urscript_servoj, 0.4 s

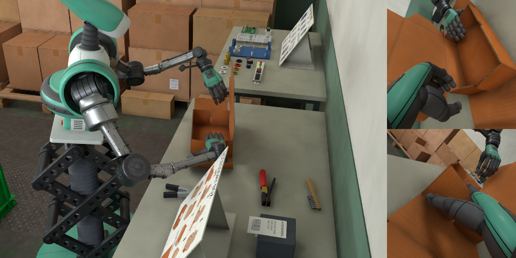R joints 32 38 -34 85 104 -63 -84, 491 -103 1, 13 41 -90, 1 91 42, 75, tips 82 58 95, 17 143 96, 4 153 102, -18 145 97, -33 129 77. L joints 42 34 -19 93 74 -82 -70, 564 182 121, 34 -4 -94, -4 100 -6, 30, tips 15 -24 124, 21 -70 126, 4 -69 125, -12 -69 122, -28 -70 109. Torso joints 237. Base. Camera 157 -1586 993, 15 86 -49, 99 -16 2
servoj([0.5654, 0.6636, -0.5996, 1.4847, 1.8065, -1.0976, -1.4612]) # right
rq_move(56) # right
set_thumb([0.082, 0.058, 0.095]) # right
set_index([0.017, 0.143, 0.096]) # right
set_middle([0.004, 0.153, 0.102]) # right
set_ring([-0.018, 0.145, 0.097]) # right
set_little([-0.033, 0.129, 0.077]) # right
servoj([0.7297, 0.5918, -0.3262, 1.6203, 1.2831, -1.4247, -1.2253]) # left
rq_move(174) # left
set_thumb([0.015, -0.024, 0.124]) # left
set_index([0.021, -0.070, 0.126]) # left
set_middle([0.004, -0.069, 0.125]) # left
set_ring([-0.012, -0.069, 0.122]) # left
set_little([-0.028, -0.070, 0.109]) # left
set_torso([0.237])
set_base([0.000, 0.000, 0.0000])

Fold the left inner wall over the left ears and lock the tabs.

servoj([0.5616, 0.6598, -0.6053, 1.4763, 1.8007, -1.0959, -1.4685]) # right
rq_move(65) # right
set_thumb([0.083, 0.058, 0.094]) # right
set_index([0.035, 0.137, 0.104]) # right
set_middle([0.004, 0.154, 0.102]) # right
set_little([-0.045, 0.121, 0.087]) # right
servoj([0.6805, 0.6659, -0.2055, 1.5985, 1.2127, -1.4152, -0.7435]) # left
set_thumb([0.015, -0.023, 0.124]) # left
set_middle([0.004, -0.070, 0.126]) # left
set_ring([-0.013, -0.071, 0.122]) # left
set_little([-0.028, -0.072, 0.109]) # left
